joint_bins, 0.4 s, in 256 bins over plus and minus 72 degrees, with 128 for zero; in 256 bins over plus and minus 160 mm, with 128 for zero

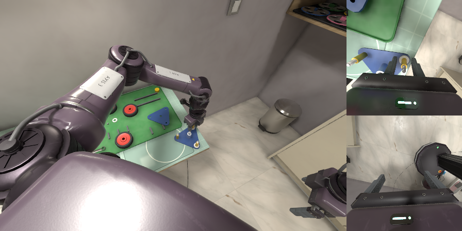R joints 128 68 -137 128 -73 4 69, 365 -291 972, 0 1 -100, -97 25 0, 110. L joints 84 25 -114 78 -62 0 34, 516 140 816, 0 0 -100, 94 -34 0, 40. Torso joints 770. Base. Head 30 54. Camera 119 35 1472, 51 30 -81, 50 -87 0

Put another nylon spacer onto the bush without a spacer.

128 128 128 128 128 128 128 255 135 132 131 137 121 130 131 93 128 128 128 128 128 128
